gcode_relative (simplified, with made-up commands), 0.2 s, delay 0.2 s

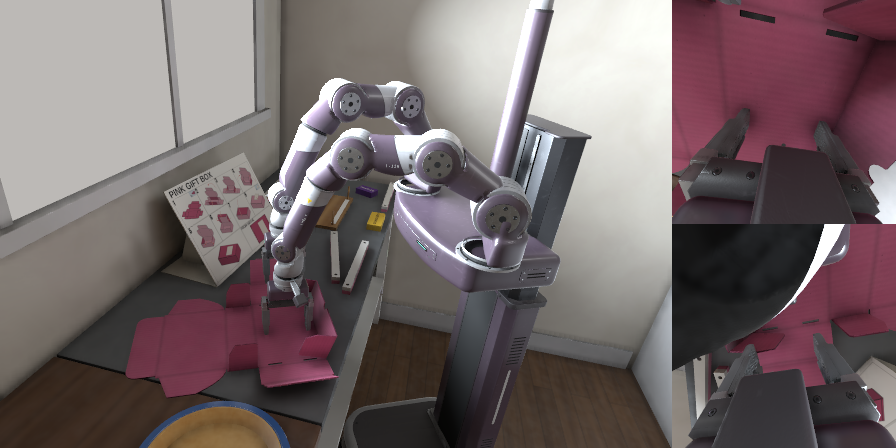R 442 -105 888, -2 3 -100, 100 1 -2, 80. L 447 9 815, 0 3 -100, -100 -1 0, 93. Base. Camera 570 876 1529, -23 -87 -44, -97 23 7

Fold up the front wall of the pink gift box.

T1 G91 G1 X7.1 Y-0.1 Z-2.6 A0.1 B-0.1 C0.0 S71.0
T2 G91 G1 X0.0 Y0.0 Z0.0 A0.0 B0.0 C0.0 S94.0
